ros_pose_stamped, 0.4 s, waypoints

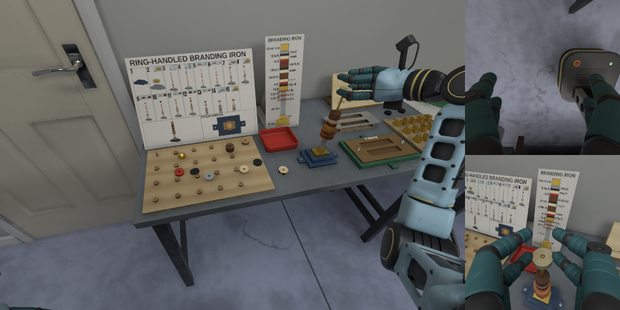R 567 -407 1055, 88 33 -34, 35 -94 1, 24, tips 19 -20 131, 19 20 131, -19 21 131, -19 -21 131. L 251 369 789, 0 0 -100, 0 -100 0, 112, tips 19 66 131, 19 -66 131, -19 -66 131, -19 66 131. Base. Head -12 45. Camera 131 -16 1302, 69 -15 -71, -21 -98 0
right_pose: {position: {x: 0.5668, y: -0.4067, z: 1.0554}, orientation: {x: -0.805, y: -0.151, z: -0.565, w: 0.098}}
right_gripper: {position: 0.0237}
right_thumb: {thumb_x: 0.0185, thumb_y: -0.0199, thumb_z: 0.1311}
right_index: {index_x: 0.0186, index_y: 0.0200, index_z: 0.1308}
right_middle: {middle_x: -0.0186, middle_y: 0.0206, middle_z: 0.1312}
right_ring: {ring_x: -0.0186, ring_y: -0.0207, ring_z: 0.1314}
left_pose: {position: {x: 0.2507, y: 0.3694, z: 0.7886}, orientation: {x: 1.000, y: 0.000, z: -0.001, w: 0.001}}
left_gripper: {position: 0.1117}
left_thumb: {thumb_x: 0.0186, thumb_y: 0.0661, thumb_z: 0.1310}
left_index: {index_x: 0.0186, index_y: -0.0661, index_z: 0.1310}
left_middle: {middle_x: -0.0186, middle_y: -0.0661, middle_z: 0.1310}
left_ring: {ring_x: -0.0186, ring_y: 0.0661, ring_z: 0.1310}
base: {forward: 0.0000, left: 0.0000, turn_left: 0.000}
head: {pan: -0.208, tilt: 0.784}

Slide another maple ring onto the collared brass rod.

right_pose: {position: {x: 0.5676, y: -0.4064, z: 0.9987}, orientation: {x: -0.805, y: -0.151, z: -0.565, w: 0.098}}
right_gripper: {position: 0.0241}
right_thumb: {thumb_x: 0.0185, thumb_y: -0.0201, thumb_z: 0.1312}
right_index: {index_x: 0.0186, index_y: 0.0206, index_z: 0.1308}
right_middle: {middle_x: -0.0186, middle_y: 0.0152, middle_z: 0.1298}
right_ring: {ring_x: -0.0186, ring_y: -0.0139, ring_z: 0.1295}
left_pose: {position: {x: 0.2507, y: 0.3692, z: 0.7887}, orientation: {x: 1.000, y: 0.000, z: 0.000, w: 0.001}}
